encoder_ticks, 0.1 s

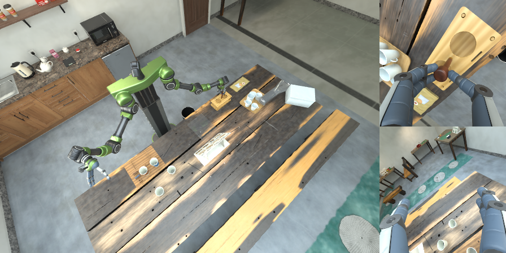R joints 58 72 87 78 -95 107, 579 -656 825, 84 -20 -51, -42 -83 -37, 126, tips 0 -75 146, 12 74 147, -12 74 147. L joints 71 46 48 -16 -112 -44, 283 822 208, 24 14 -96, -82 -49 -28, 19, tips 0 17 144, 12 -17 146, -12 -19 146. Torso joints 731. Base. Camera 1106 -255 1850, -39 25 -89, 63 77 -6
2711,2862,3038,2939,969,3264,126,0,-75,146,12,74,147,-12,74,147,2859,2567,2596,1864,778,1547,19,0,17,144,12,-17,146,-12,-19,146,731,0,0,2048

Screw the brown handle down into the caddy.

2710,2862,3039,2939,968,3266,126,0,-75,146,12,74,147,-12,74,147,2859,2572,2582,1833,820,1439,3,0,3,139,12,-5,142,-12,-4,140,731,0,0,2048
